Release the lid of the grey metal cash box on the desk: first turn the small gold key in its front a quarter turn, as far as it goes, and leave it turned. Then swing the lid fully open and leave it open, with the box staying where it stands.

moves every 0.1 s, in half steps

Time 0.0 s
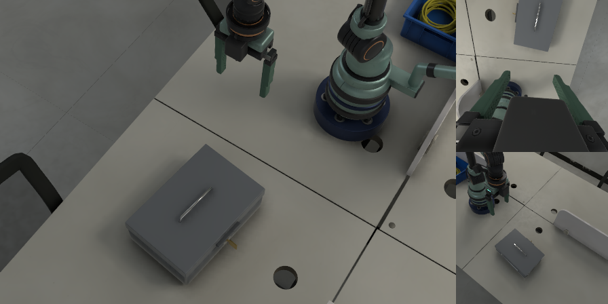C560 R515739425500600500417500555080

hold
R499508490500510500500
R498518473500524500500
R497530455500538500500
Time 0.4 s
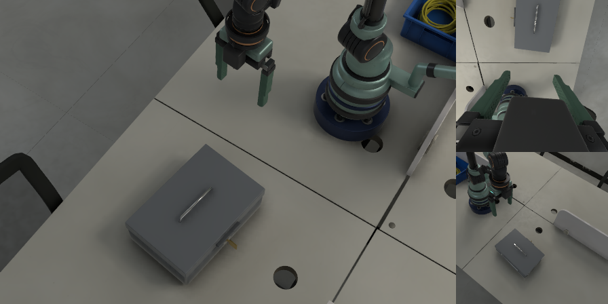C560 R515742421501600500424500565080

R496544439500552500500
R496550432500560500500
R496552432500562500500
R497554434500562500500
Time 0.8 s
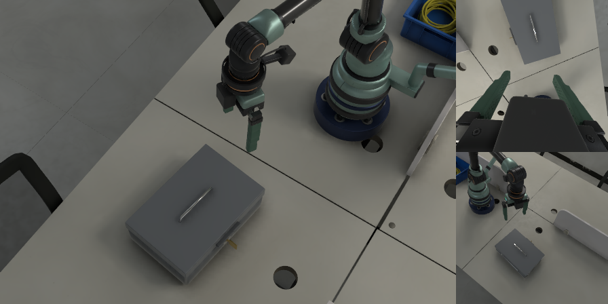C560 R514753407501600501461500592080

R496556437500562500500
R496560439499562502500
R497562440499562502500
R497568442500562500500
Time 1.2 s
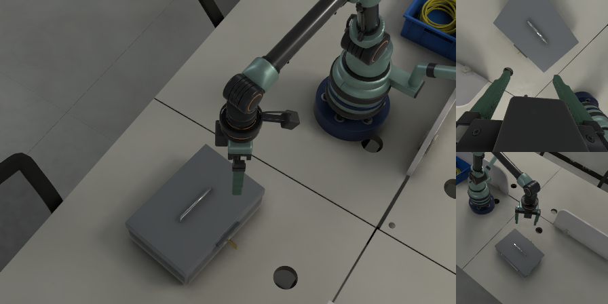C560 R513767393501600501507499600080

R495572443502562499500
R495578447502562499500
R498586451501562502500
R498598459501560502500
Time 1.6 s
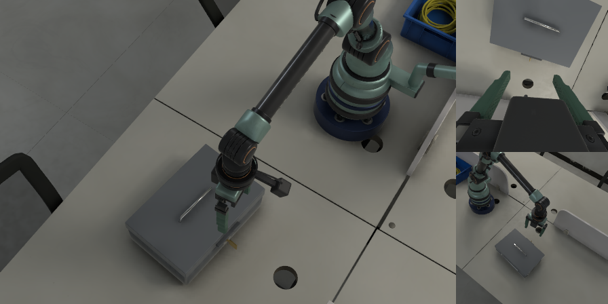C560 R513783383502600502547497588080

R498612465502558499500
R497600476504546499500
R499572490502528499500
R499540498500514500500
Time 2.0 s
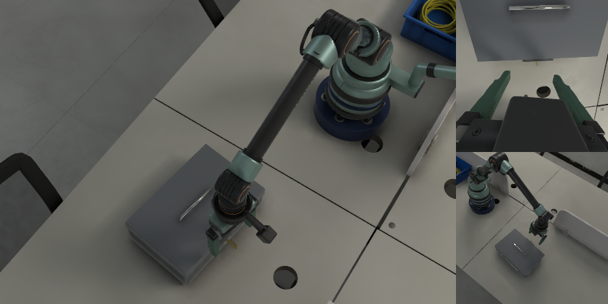C560 R513805378503600504575494566080

R500514500
hold
hold
R501516502502500499466
R499534504503500497500
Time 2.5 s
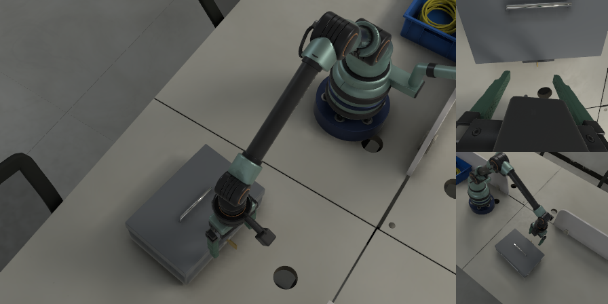C560 R513806378503600504575495566080

R499548504505498496500
R499554504507498494500
R499556504
R499556504503500497500
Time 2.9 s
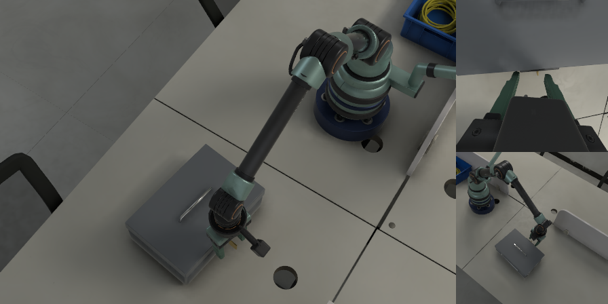C560 R513818379507599509574489566046

R501556502
R499552502
R493534504
R490514507
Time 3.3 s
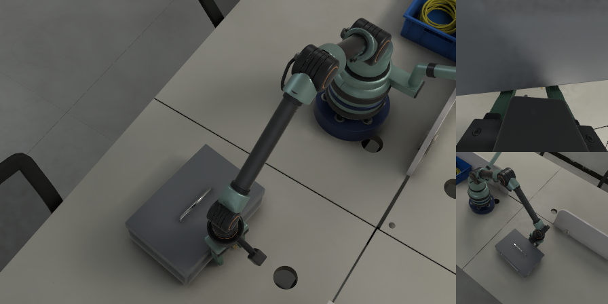C560 R513828380508599510574487566046

R493504504
R499502502
hold
hold
R500500500500500500497
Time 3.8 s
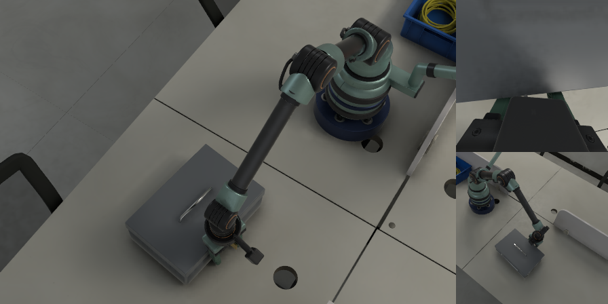C560 R511829381508599510574488566046

hold
hold
R498500501500500500497
hold
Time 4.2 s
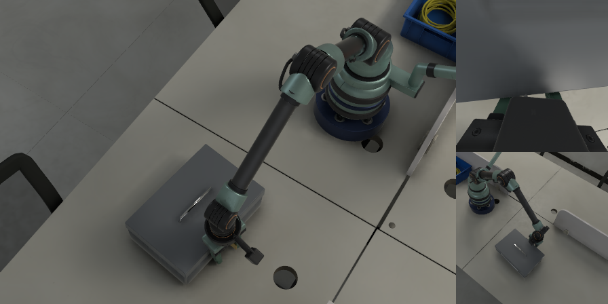C560 R511829381508599510574488566040

R500500500500500500497
hold
R500500500500500500497
hold
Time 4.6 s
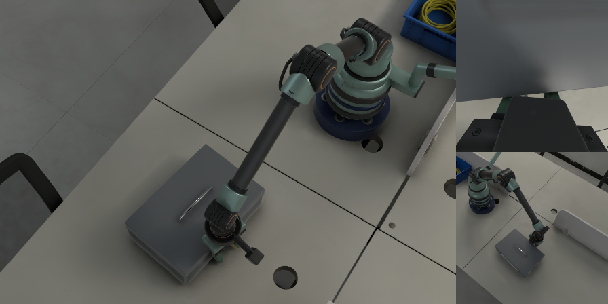C560 R511829381508599510574488566036

hold
hold
R500496500
R500490500
R499484502498500501497
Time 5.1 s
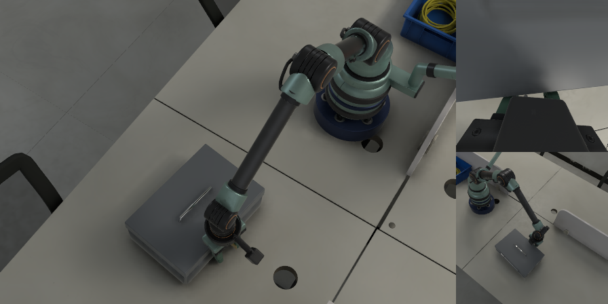C560 R511829381508599510574487566035

R499480502498500501496
R499478502
R498476499499500502508
R500476500
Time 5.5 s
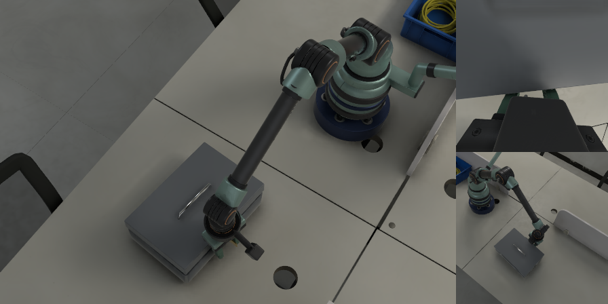C560 R511825382508599510574487566034

R500478500499502502500
R500486500499502502508
hold
hold
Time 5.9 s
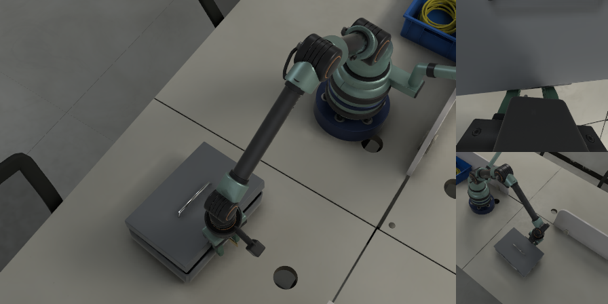C560 R511822382508599510574487566033

hold
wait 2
R497498497498500501504
R496498495
hold
